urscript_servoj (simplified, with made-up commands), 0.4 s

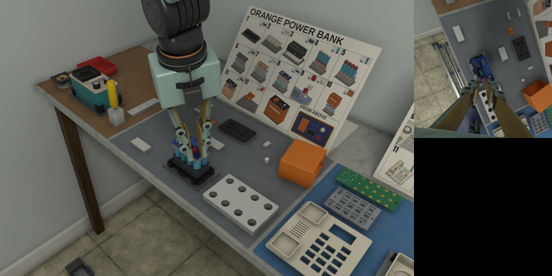R joints 22 37 111 -14 30 19, 693 -316 109, 0 -13 -99, -50 -86 11, 20. Torso joints 150. Camera 261 115 643, 52 -57 -64, -73 -69 1
servoj([0.3908, 0.6465, 1.9303, -0.2358, 0.5267, 0.3317])
rq_move(227)
set_torso([0.150])

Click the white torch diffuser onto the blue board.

servoj([0.3914, 0.6347, 1.9271, -0.2294, 0.5412, 0.3240])
